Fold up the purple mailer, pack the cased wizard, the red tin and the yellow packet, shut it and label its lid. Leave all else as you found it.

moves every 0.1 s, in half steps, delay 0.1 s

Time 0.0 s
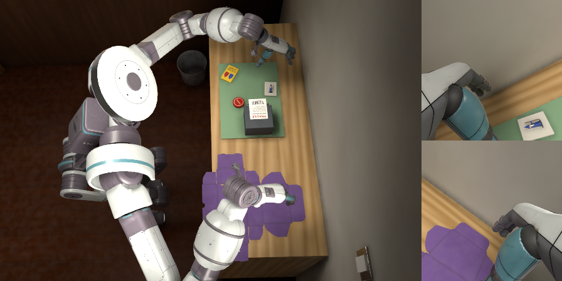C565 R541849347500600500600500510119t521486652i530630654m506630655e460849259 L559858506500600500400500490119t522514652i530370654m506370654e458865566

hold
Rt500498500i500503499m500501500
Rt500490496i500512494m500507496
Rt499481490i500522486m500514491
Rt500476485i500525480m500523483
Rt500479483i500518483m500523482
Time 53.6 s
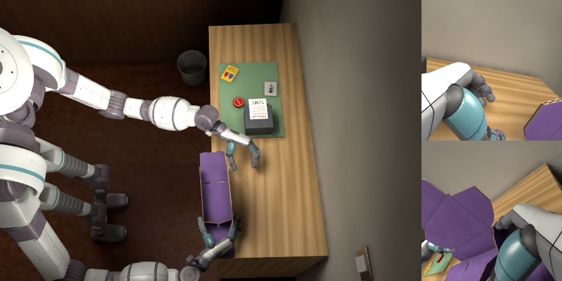C565 R494887339495523597600504504119t522485651i531628654m506623656e358870283 L522883395516564425401511487059t521481654i530402655m505402654e381877468

hold
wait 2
L482502498e487502520
L461504497500498502500e473502536
L449504497e462508530
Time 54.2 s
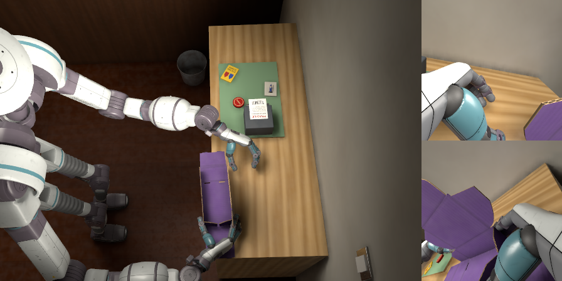C565 R494887339495523597600504504119t522485651i531629654m506622655e358870283 L522883395516564425401510487059t521481654i530402655m505402654e380877469

L451502495498496502500e459514508
L453506484499494504500t500501500e456518490
L458506475499492504500e462514489
L465504466492488503500e464514485
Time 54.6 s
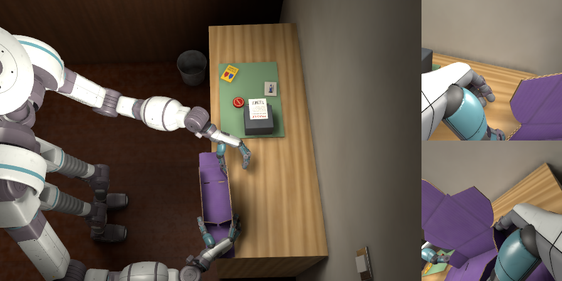C565 R494887339494523597600504505119t522485651i531628654m506622655e358870283 L511884394518564425402508484058t522480653i530402655m505402654e372880472

L470506460486482502500t500503500e458516475
L486506454482478498500t501504500e460518459
L499508448481478495500e469516448
L515508445483482494500t507508501e489510449
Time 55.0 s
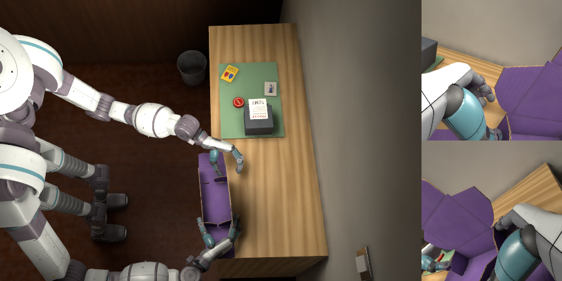C565 R494887339494523597600504505119t521484651i530628654m506622655e359870282 L506883388526559423404506473054t516477652i530402655m505402654e364882468

Rt500518504i500490503m500497500 L526506452485486496500t509508501e504506453
L523500477492492497500e509500475
Le502500488
Lt501500500
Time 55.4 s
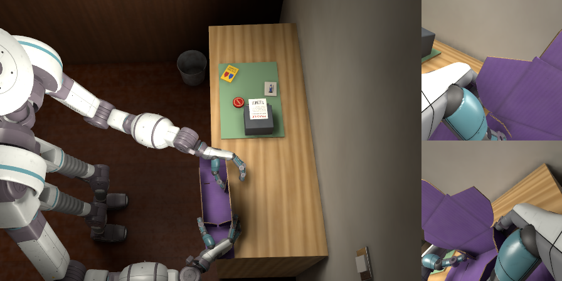C565 R494887339495523597600504504119t522484651i531626655m506622655e358870282 L510884379534550420407506464063t523486653i530402655m505402654e364884460

L499502504t501498500e499500508
L484502518506504501500t500497500e505492552
L473500540510510503500e506486586
L478498562517516506500t499497500e516476601
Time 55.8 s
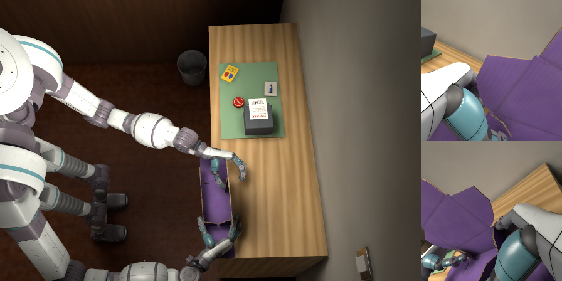C565 R494887339495522597600504504119t523485651i531627655m506623655e358870283 L509884380534551421407506464063t524486653i530402655m505402654e364883464

L487496568517520506500t499497500e529466607
L478488564513518504500t498498500e516466603
L453484553506514503500
L428476536498508502500
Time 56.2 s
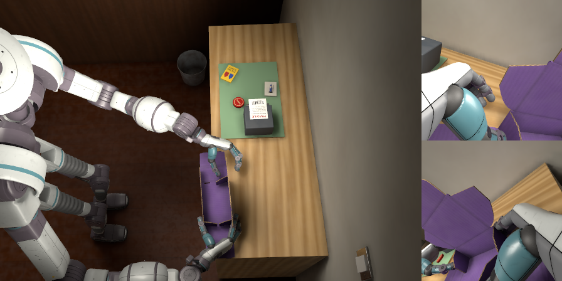C565 R494887339495523597600504504119t523485651i531627655m506623655e358870283 L504883393524560424403507475060t523482653i530402655m505402654e367878484

L414468522492504501500
L405470511486500502500
Rt497516503i497491502m500495500 L402476507482500500500
L400486504478500501500
